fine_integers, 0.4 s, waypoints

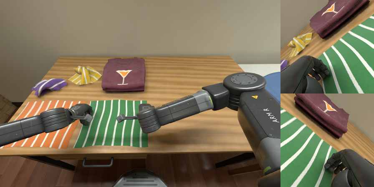R 414 -12 826, 2 0 -100, 100 0 2, 45, tips 15 16 124, 21 77 125, 4 77 125, -13 77 122, -27 79 109. L 414 276 826, 2 0 -100, -100 0 -2, 45, tips 15 -17 125, 21 -77 125, 4 -77 125, -13 -78 122, -28 -80 109. Base. Head 0 46. Camera 121 2 1374, 65 0 -76, 0 -100 0
41382,-1210,82587,22112,22129,244,4527,1513,1650,12448,2101,7664,12520,394,7690,12516,-1295,7717,12182,-2740,7930,10918,41412,27556,82589,-22135,22125,-283,4516,1511,-1669,12463,2061,-7669,12519,390,-7701,12500,-1253,-7760,12173,-2773,-7950,10901,0,0,0,-2,7994

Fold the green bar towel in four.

41444,-1246,81436,22151,22085,260,4539,1531,1669,12448,2114,7750,12504,347,7758,12540,-1293,7724,12180,-2734,7945,10916,41406,27516,81437,-22142,22116,-278,4517,1454,-1629,12422,2108,-7709,12476,393,-7746,12514,-1251,-7771,12173,-2766,-7956,10898,-5,-2,0,-2,7994
